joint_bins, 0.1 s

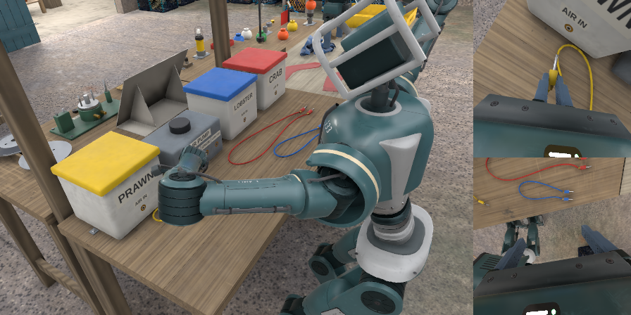R joints 19 139 4 99 142 -104 9, 280 -396 425, 0 0 -100, 0 -100 0, 110. L joints 111 48 -125 111 -110 65 -91, 510 255 86, 40 14 -91, 35 -94 1, 14. Torso joints 362. Base. Camera -108 785 816, 47 -66 -58, -84 -53 -7

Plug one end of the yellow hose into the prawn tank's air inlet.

128 128 128 128 128 128 128 255 123 129 128 118 133 115 99 1 128 128 128 128
